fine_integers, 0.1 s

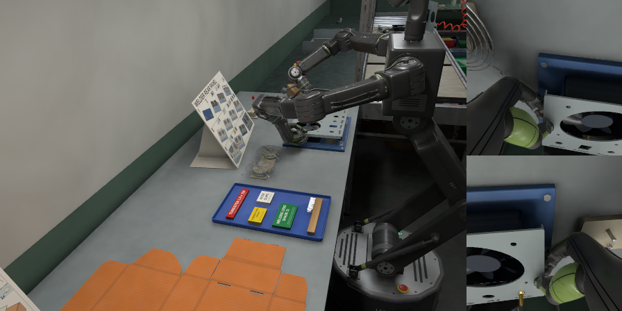R 344 -205 56, -82 54 -18, -6 -39 -92, 2, tips 15 38 123, 24 50 124, 7 59 125, -10 43 56, -22 41 51. L 380 103 57, -80 -55 -22, 5 -44 90, 3, tips 14 -38 123, 22 -52 125, 6 -60 125, -10 -43 56, -22 -42 51. Base. Camera 155 1448 690, 33 -82 -47, -94 -34 -7
34392,-20515,5614,-17679,-5667,9774,207,1543,3790,12288,2397,5045,12391,667,5949,12492,-1000,4321,5582,-2176,4139,5071,38004,10317,5673,18297,-5352,-9631,310,1418,-3790,12291,2222,-5200,12461,608,-6000,12452,-997,-4257,5597,-2176,-4166,5071,0,0,0

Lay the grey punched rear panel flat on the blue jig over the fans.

34364,-20549,5403,-17729,-5529,9785,0,2803,7694,9881,1907,3472,11606,375,3041,10407,-1012,4347,5562,-2124,4101,5103,37978,10267,5470,18364,-5239,-9631,0,2743,-7791,9789,1952,-3585,11692,440,-3406,10761,-1009,-4278,5580,-2136,-4167,5061,-6,12,1
